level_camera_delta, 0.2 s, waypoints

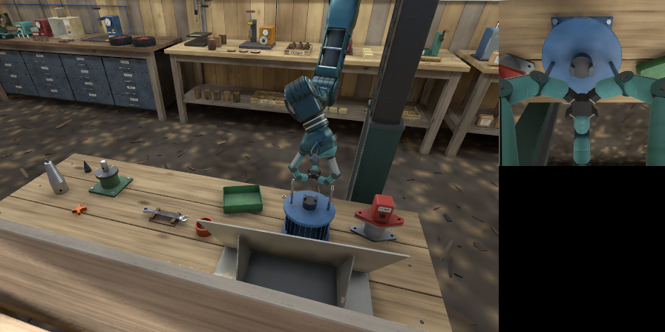R 175 469 624, 0 100 0, -69 0 73, 33, tips 0 -25 136, 21 12 136, -21 12 135. Base. Camera 692, -1 56 83, 100 1 0

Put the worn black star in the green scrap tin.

R462495521499510500485t500504498i493496496m506496497 B500500500
